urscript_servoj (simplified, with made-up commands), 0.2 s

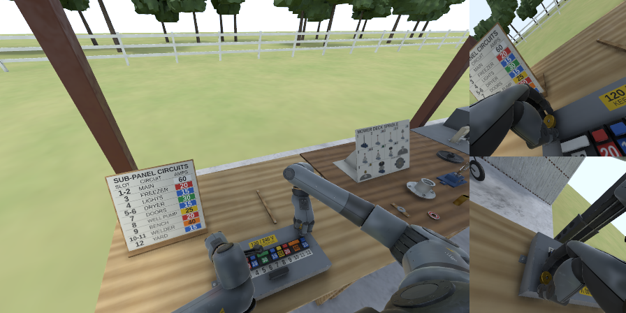R joints 15 57 -24 95 83 -114 -135, 403 -391 75, 1 0 -100, -94 33 -1, 25, tips 17 25 123, 25 67 125, 6 68 125, -13 40 66. L joints 21 15 -74 107 -13 -99 91, 396 -61 76, 0 0 -100, -98 -22 0, 27, tips 17 -24 124, 25 -69 125, 6 -68 125, -13 -40 66. Torso joints 799. Base. Camera 133 -26 707, 76 -24 -61, -30 -95 0
right: servoj([0.2636, 0.9966, -0.4109, 1.6547, 1.4559, -1.9924, -2.3568])
right: rq_move(188)
right: set_thumb([0.017, 0.025, 0.123])
right: set_index([0.025, 0.067, 0.125])
right: set_middle([0.006, 0.068, 0.125])
right: set_ring([-0.013, 0.040, 0.066])
left: servoj([0.3752, 0.2588, -1.2997, 1.8740, -0.2326, -1.7240, 1.5821])
left: rq_move(183)
left: set_thumb([0.017, -0.024, 0.124])
left: set_index([0.025, -0.069, 0.125])
left: set_middle([0.006, -0.068, 0.125])
left: set_ring([-0.013, -0.040, 0.066])
set_torso([0.799])
set_base([0.000, 0.000, 0.0000])

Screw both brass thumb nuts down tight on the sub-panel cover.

right: servoj([0.2748, 1.0338, -0.4420, 1.6456, 1.5125, -1.9379, -2.3131])
right: rq_move(209)
right: set_thumb([0.017, 0.029, 0.123])
right: set_index([0.024, 0.061, 0.125])
right: set_middle([0.006, 0.062, 0.125])
left: servoj([0.3828, 0.2871, -1.3088, 1.8912, -0.2189, -1.6824, 1.5483])
left: rq_move(208)
left: set_thumb([0.017, -0.030, 0.124])
left: set_index([0.024, -0.062, 0.125])
left: set_middle([0.006, -0.062, 0.125])
set_torso([0.800])
